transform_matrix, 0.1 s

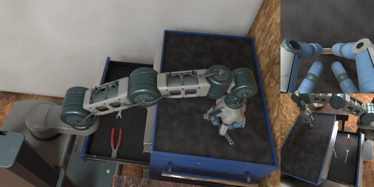R 116 -699 1001, 1 -7 -100, 97 -24 2, 30, tips 0 -25 157, 25 0 158, 0 25 157, -25 0 157. Camera -330 -441 1819, 55 8 -83, 13 -99 -1
matrix: 0.241 0.970 0.005 0.116 0.968 -0.241 -0.065 -0.699 -0.062 0.021 -0.998 1.001; gripper: 0.030; thumb: 0.000 -0.025 0.157; index: 0.025 0.000 0.158; middle: 0.000 0.025 0.157; ring: -0.025 0.000 0.157

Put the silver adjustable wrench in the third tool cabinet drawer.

matrix: 0.240 0.971 0.006 0.117 0.968 -0.239 -0.070 -0.700 -0.066 0.022 -0.998 1.000; gripper: 0.031; thumb: 0.000 -0.024 0.157; index: 0.025 0.000 0.157
